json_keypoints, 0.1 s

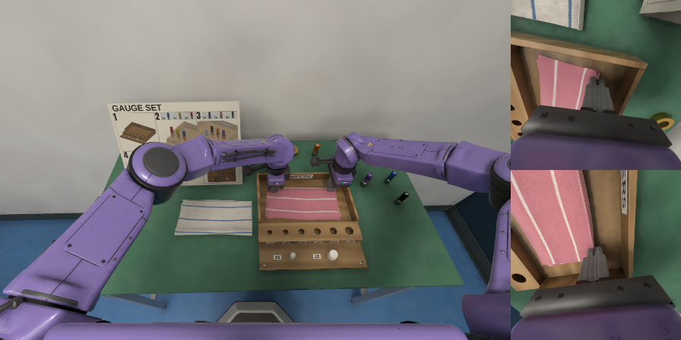R 540 -269 35, 0 0 -100, 100 3 0, 3. L 535 -63 35, 0 0 -100, 100 2 0, 3. Base. Head 0 54. Camera 121 0 712, 59 0 -81, 0 -100 0
{"right": {"points": [539.4, -269.8, 154.8, 528.4, -269.8, 34.8, 550.9, -269.2, 34.8]}, "left": {"points": [534.7, -62.5, 154.8, 546.1, -62.2, 34.8, 523.3, -62.8, 34.8]}, "base": [0.0, 0.0, 0.000], "head": [0.002, 0.941]}

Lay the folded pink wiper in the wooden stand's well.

{"right": {"points": [540.3, -270.4, 152.5, 530.4, -270.4, 32.5, 550.4, -269.9, 32.5]}, "left": {"points": [536.0, -62.0, 152.2, 546.1, -61.9, 32.2, 526.2, -62.3, 32.2]}}
